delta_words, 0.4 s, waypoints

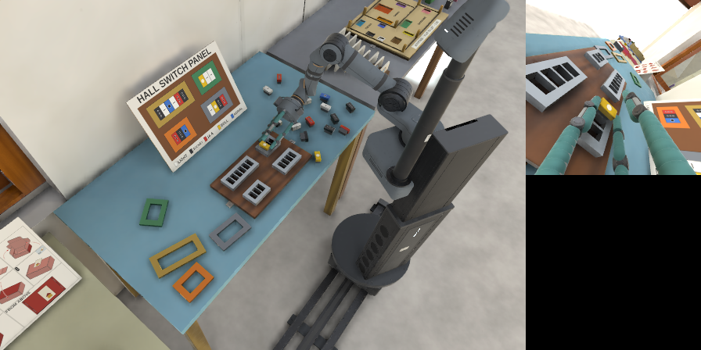R 28 1202 1005, -59 32 -74, -20 -95 -25, 51. Base. Camera 2219, 1 82 57, 100 -1 0

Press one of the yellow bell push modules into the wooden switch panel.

R left 1 down 22 near 1 tipaway 2 tipright 1 close 11 B500500500
